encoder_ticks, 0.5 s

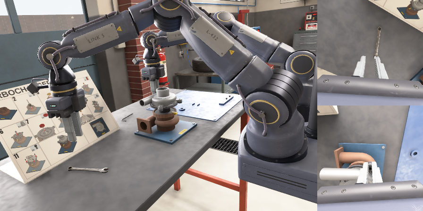R joints -16 63 37 57 132 -85 45, 544 68 137, -1 0 -100, 12 -99 0, 8. L joints -5 45 -63 66 26 75 -21, 509 480 138, 0 -1 -100, 43 -90 1, 22. Torso joints 517. Base. Camera -55 775 394, 61 -73 -32, -78 -61 -10
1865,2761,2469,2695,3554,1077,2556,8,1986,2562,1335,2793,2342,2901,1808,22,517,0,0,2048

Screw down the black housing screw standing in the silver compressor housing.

1823,2716,2340,2723,3663,1129,3229,13,1985,2562,1335,2793,2342,2902,1809,22,516,0,0,2048
